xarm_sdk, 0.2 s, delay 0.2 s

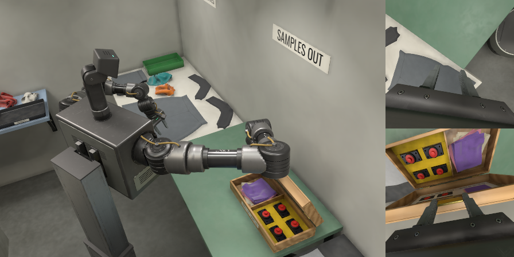R 487 -479 264, 34 -20 -92, 50 86 0, 60. L 543 242 161, 27 -14 -95, -94 18 -30, 46. Base. Camera -519 -956 1376, 58 53 -61, 61 -78 -9
right.set_servo_cartesian([486.9, -478.8, 264.1, -180.0, 23.5, 149.8])
right.set_gripper_position(463)
left.set_servo_cartesian([542.9, 241.5, 161.3, -162.7, -4.9, -102.2])
left.set_gripper_position(359)
base.move(0.0, 0.0, 0.0)

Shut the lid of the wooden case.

right.set_servo_cartesian([466.0, -467.8, 251.1, -179.6, 23.2, 150.0])
right.set_gripper_position(439)
left.set_servo_cartesian([542.8, 241.5, 161.5, -162.7, -4.9, -102.2])
base.move(-0.1, 0.0, 0.0)
